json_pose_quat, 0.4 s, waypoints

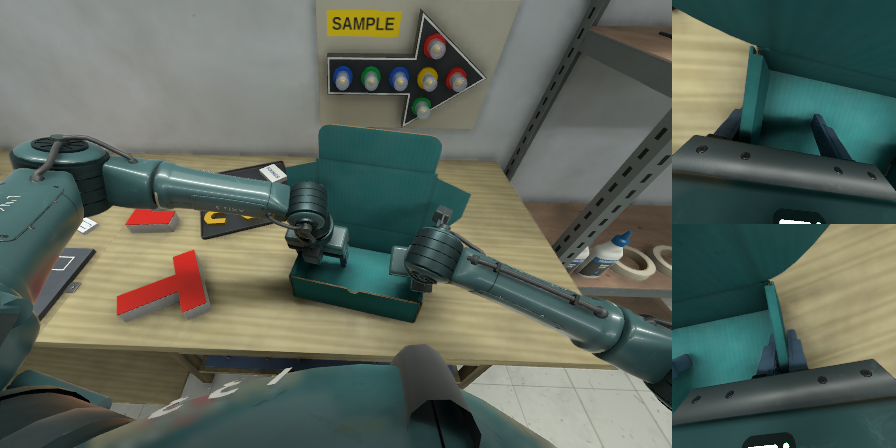R 466 -56 32, 50 -5 -86, 2 -100 7, 11. L 460 143 16, 27 -1 -96, 0 -100 1, 80. Base. Head 15 46. Camera 105 20 508, 67 18 -72, 26 -97 0
{"right": {"position": [0.466, -0.056, 0.032], "rotation": [0.030, 0.965, 0.021, 0.259], "gripper": 0.011}, "left": {"position": [0.460, 0.143, 0.016], "rotation": [0.007, 0.990, 0.001, 0.139], "gripper": 0.080}, "base": [0.000, 0.000, 0.000], "head": [0.262, 0.803]}

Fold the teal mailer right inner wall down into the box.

{"right": {"position": [0.467, -0.054, 0.030], "rotation": [0.040, 0.965, 0.022, 0.258], "gripper": 0.000}, "left": {"position": [0.459, 0.143, 0.005], "rotation": [-0.004, 0.991, 0.000, 0.135]}, "base": [-0.001, 0.000, 0.001], "head": [0.260, 0.802]}
